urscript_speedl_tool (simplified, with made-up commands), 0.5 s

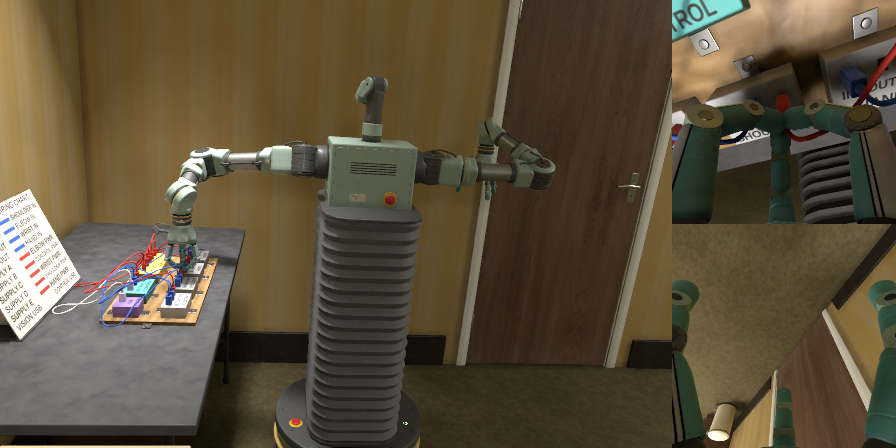R 583 412 2027, 0 100 0, -9 0 100, 142, tips 0 -82 147, 71 41 147, -71 41 147. L -442 637 1602, 1 100 1, -27 0 96, 1, tips 0 8 134, 6 -3 130, -7 -8 135. Base. Camera 719, 2 27 96, 100 -7 0

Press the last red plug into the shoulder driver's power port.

right: speedl(in_tool([-0.001, 0.000, 0.000, 0.00, 0.00, 0.00]), a=5)
right: rq_move(0)
right: set_thumb([0.000, 0.000, 0.000])
right: set_index([0.000, 0.000, 0.000])
right: set_middle([0.000, 0.000, 0.000])
left: speedl(in_tool([0.007, 0.002, 0.011, 0.00, 0.00, 0.00]), a=5)
left: rq_move(255)
left: set_thumb([0.000, -0.008, -0.008])
left: set_index([-0.010, 0.005, -0.010])
left: set_middle([0.011, 0.006, -0.011])
set_base([0.000, 0.000, 0.000])
